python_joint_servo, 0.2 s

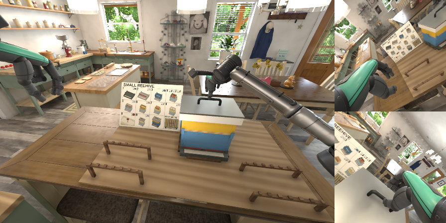R joints 79 22 -62 74 33 -69 41, 685 -85 1246, 31 -5 -95, 95 8 31, 33, tips 15 21 125, 21 69 125, 4 69 125, -13 70 122, -28 72 109. L joints 27 75 19 118 81 -104 23, 369 390 1350, 0 0 -100, -100 0 0, 27, tips 15 -26 124, 23 -67 126, 6 -68 125, -10 -40 66, -21 -39 60. Torso joints 422. Base. Head 9 32. Camera 91 14 1503, 83 14 -53, 16 -99 0
right.servo_j([1.370, 0.386, -1.087, 1.294, 0.582, -1.203, 0.724])
right.gripper.move(0.033)
right.move_thumb(0.015, 0.021, 0.125)
right.move_index(0.021, 0.069, 0.125)
right.move_middle(0.004, 0.069, 0.125)
right.move_ring(-0.013, 0.070, 0.122)
right.move_little(-0.028, 0.072, 0.109)
left.servo_j([0.474, 1.312, 0.328, 2.068, 1.407, -1.813, 0.406])
left.gripper.move(0.027)
left.move_thumb(0.015, -0.026, 0.124)
left.move_index(0.023, -0.067, 0.126)
left.move_middle(0.006, -0.068, 0.125)
left.move_ring(-0.010, -0.040, 0.066)
left.move_little(-0.021, -0.039, 0.060)
torso.move(0.422)
base.move(0.000, 0.000, 0.000)
head.move(0.161, 0.558)

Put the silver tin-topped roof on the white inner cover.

right.servo_j([1.392, 0.377, -1.076, 1.282, 0.595, -1.219, 0.706])
right.gripper.move(0.030)
right.move_thumb(0.015, 0.024, 0.124)
right.move_index(0.021, 0.070, 0.126)
left.servo_j([0.475, 1.313, 0.325, 2.067, 1.407, -1.811, 0.407])
left.gripper.move(0.026)
left.move_index(0.023, -0.067, 0.125)
left.move_middle(0.006, -0.068, 0.126)
